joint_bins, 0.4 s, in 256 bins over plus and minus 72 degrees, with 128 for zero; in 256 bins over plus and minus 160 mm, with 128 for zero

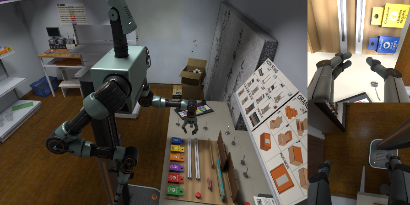R joints -55 10 133 0 -98 -90, 51 -293 962, -33 -14 -93, -14 99 -10, 126, tips 0 -75 146, 12 74 147, -12 74 147. L joints -2 6 92 6 -89 2, 400 276 892, 0 0 -100, -100 -3 0, 34, tips 0 26 146, 12 -25 147, -12 -25 147. Torso joints 932. Base. Camera 361 -850 1878, -16 82 -55, 98 17 -3

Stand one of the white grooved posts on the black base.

128 126 128 127 128 127 255 128 128 128 128 128 128 128 128 128 128 129 128 129 128 128 68 128 128 128 128 128 128 128 128 128 128 130 48 128
